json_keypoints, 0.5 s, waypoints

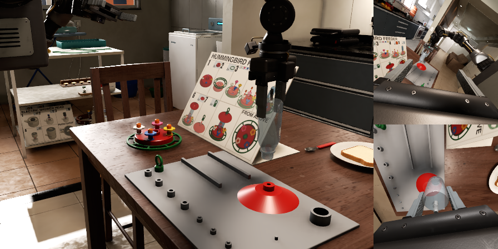R 536 -433 197, 0 0 -100, 100 3 0, 53. L 443 97 411, 11 -99 -7, -92 -13 36, 110. Base. Camera -110 -943 422, 59 75 -31, 78 -62 0
{"right": {"points": [535.8, -433.2, 317.1, 499.4, -434.4, 197.1, 572.2, -432.0, 197.1]}, "left": {"points": [429.7, 215.9, 419.8, 383.1, 88.5, 434.7, 503.2, 105.4, 388.0]}, "base": [0.0, 0.0, 0.000]}

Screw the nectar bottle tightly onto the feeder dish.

{"right": {"points": [562.2, -238.3, 316.4, 535.8, -256.1, 196.5, 587.9, -220.4, 196.4]}, "left": {"points": [429.8, 216.4, 419.7, 383.2, 89.0, 434.7, 503.3, 105.9, 387.9]}}
